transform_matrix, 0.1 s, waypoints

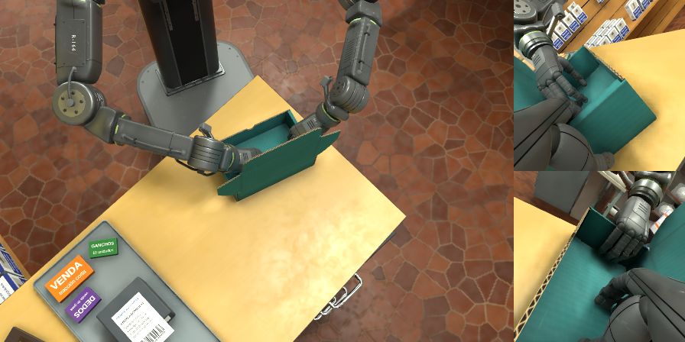R 524 -38 15, -6 2 -100, 24 97 0, 44, tips 13 14 104, 17 69 105, 3 71 104, -11 70 102, -23 72 91. L 518 108 13, 1 -6 -100, -5 100 -6, 6, tips 13 -30 103, 18 -47 104, 4 -49 104, -10 -52 102, -23 -50 91. Base. Camera 940 -221 1184, -31 16 -94, 42 91 1
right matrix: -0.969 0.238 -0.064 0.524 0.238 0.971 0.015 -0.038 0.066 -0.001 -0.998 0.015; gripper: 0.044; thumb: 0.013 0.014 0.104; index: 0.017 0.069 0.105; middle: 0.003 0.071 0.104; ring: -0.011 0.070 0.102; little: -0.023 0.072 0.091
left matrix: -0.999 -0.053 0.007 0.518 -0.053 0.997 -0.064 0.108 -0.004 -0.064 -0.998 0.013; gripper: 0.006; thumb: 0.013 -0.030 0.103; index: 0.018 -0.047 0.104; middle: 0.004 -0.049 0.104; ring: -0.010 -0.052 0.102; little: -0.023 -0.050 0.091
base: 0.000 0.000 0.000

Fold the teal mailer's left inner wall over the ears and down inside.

right matrix: -0.969 0.237 -0.072 0.522 0.237 0.971 0.012 -0.037 0.073 -0.006 -0.997 0.064; gripper: 0.047; thumb: 0.013 0.010 0.105; index: 0.017 0.068 0.105; middle: 0.003 0.069 0.105; little: -0.023 0.071 0.092
left matrix: -0.999 -0.051 0.004 0.518 -0.051 0.997 -0.051 0.108 -0.001 -0.052 -0.999 0.002; gripper: 0.000; thumb: 0.014 -0.043 0.099; index: 0.017 -0.043 0.103; middle: 0.004 -0.048 0.103; ring: -0.010 -0.051 0.102
base: 0.000 0.000 -0.001
